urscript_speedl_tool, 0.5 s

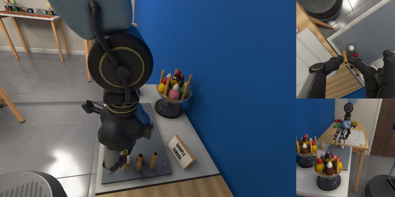R -21 346 208, 4 100 5, 41 -6 91, 7, tips 0 -17 175, 30 113 166, 0 14 178, -30 113 166. Camera 462, 7 59 81, 99 -12 0

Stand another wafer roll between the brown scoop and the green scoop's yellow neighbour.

speedl(in_tool([0.082, 0.160, -0.129, 0.00, 0.00, 0.00]), a=5)
rq_move(255)
set_thumb([0.000, 0.000, 0.000])
set_index([0.000, -0.018, 0.009])
set_middle([0.000, 0.000, 0.000])
set_ring([0.000, -0.022, 0.011])
